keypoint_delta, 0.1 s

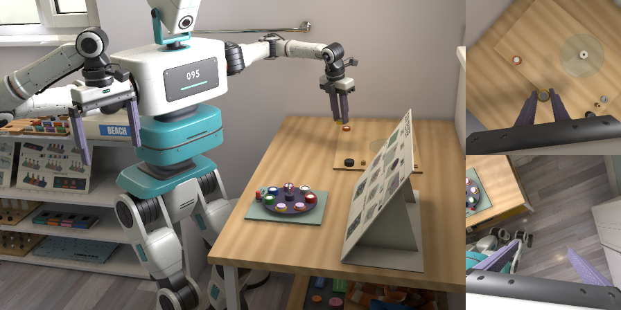R -324 444 1108, 0 100 0, -72 0 -69, 128. L 358 637 1753, 15 98 11, 58 0 -81, 32. Base. Camera 748, -3 40 92, 100 7 0

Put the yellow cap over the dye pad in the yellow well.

R500500500 L475501455493500503507500491 B500500500
